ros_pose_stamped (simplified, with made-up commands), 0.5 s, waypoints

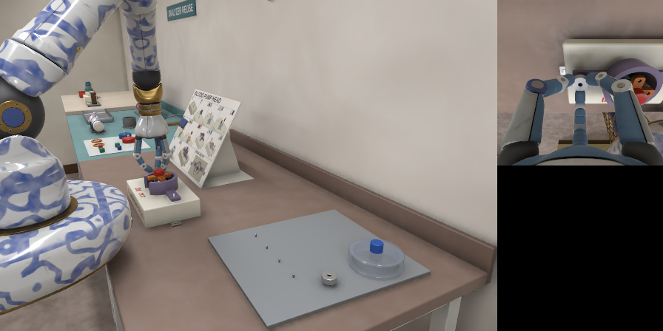R 354 325 84, 0 0 -100, -50 -87 0, 21, tips 0 -18 146, 16 9 146, -16 9 146. Base. Camera 135 -679 411, 43 85 -31, 89 -46 -2
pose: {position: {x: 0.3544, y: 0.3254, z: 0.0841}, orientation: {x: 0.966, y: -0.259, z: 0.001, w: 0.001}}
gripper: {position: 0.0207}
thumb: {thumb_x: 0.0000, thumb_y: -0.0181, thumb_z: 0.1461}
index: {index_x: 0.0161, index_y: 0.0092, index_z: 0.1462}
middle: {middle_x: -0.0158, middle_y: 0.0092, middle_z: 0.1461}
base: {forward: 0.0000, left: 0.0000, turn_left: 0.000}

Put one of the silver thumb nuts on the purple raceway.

pose: {position: {x: 0.3539, y: 0.3253, z: 0.0779}, orientation: {x: 0.966, y: -0.260, z: 0.000, w: 0.001}}
gripper: {position: 0.0058}
thumb: {thumb_x: 0.0000, thumb_y: -0.0115, thumb_z: 0.1432}
index: {index_x: 0.0071, index_y: 0.0039, index_z: 0.1414}
middle: {middle_x: -0.0069, middle_y: 0.0040, middle_z: 0.1413}
